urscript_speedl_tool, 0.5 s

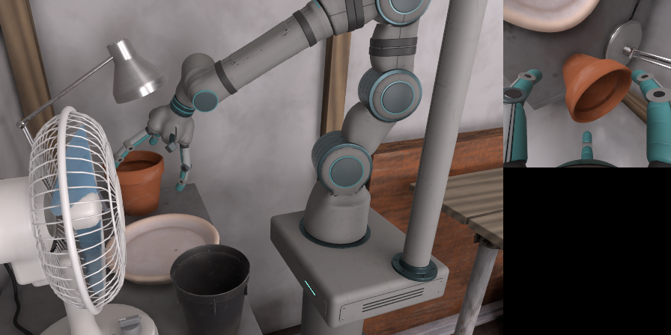R -269 367 896, -54 82 19, -78 -57 26, 178, tips 0 -100 180, 85 49 181, -85 49 181. Camera 506, 0 40 92, 100 1 0

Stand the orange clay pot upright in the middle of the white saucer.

speedl(in_tool([0.023, 0.022, 0.118, -0.11, 0.01, -0.01]), a=5)
rq_move(0)
set_thumb([0.000, -0.006, -0.001])
set_index([0.009, 0.004, -0.004])
set_middle([-0.008, 0.004, -0.004])
